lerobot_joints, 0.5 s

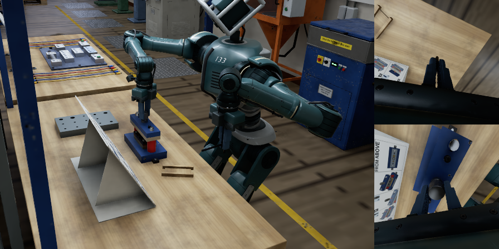R joints 97 28 -95 113 -85 87 137, 384 -64 160, 0 0 -100, -80 -60 0, 29. L joints 127 95 -104 127 -78 110 -136, 289 400 240, 0 0 -100, -18 98 0, 5. Torso joints 376. Base. Camera 859 1292 809, -40 -81 -43, -90 43 4
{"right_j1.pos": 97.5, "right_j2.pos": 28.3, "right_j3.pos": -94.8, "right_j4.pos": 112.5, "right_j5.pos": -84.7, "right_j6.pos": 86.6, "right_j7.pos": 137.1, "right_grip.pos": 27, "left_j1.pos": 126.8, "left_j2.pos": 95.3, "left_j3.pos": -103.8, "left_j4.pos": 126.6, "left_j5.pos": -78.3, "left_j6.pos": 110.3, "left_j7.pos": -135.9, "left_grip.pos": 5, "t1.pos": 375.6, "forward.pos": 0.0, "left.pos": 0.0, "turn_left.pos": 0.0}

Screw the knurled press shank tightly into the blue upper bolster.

{"right_j1.pos": 97.6, "right_j2.pos": 28.3, "right_j3.pos": -95.0, "right_j4.pos": 112.4, "right_j5.pos": -84.3, "right_j6.pos": 86.4, "right_j7.pos": 154.5, "right_grip.pos": 40, "left_j1.pos": 126.8, "left_j2.pos": 95.4, "left_j3.pos": -103.8, "left_j4.pos": 126.6, "left_j5.pos": -78.3, "left_j6.pos": 110.3, "left_j7.pos": -135.9, "left_grip.pos": 0, "t1.pos": 375.6, "forward.pos": 0.1, "left.pos": 0.0, "turn_left.pos": 0.0}
